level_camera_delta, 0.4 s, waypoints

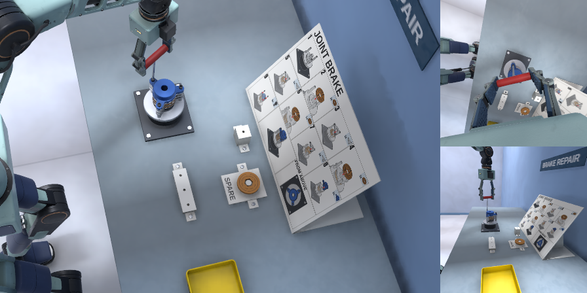R -30 1339 868, 1 100 1, 66 -1 75, 78. Base. Camera 2384, 8 90 43, 100 -9 0

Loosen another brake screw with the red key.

R497499498500585500490
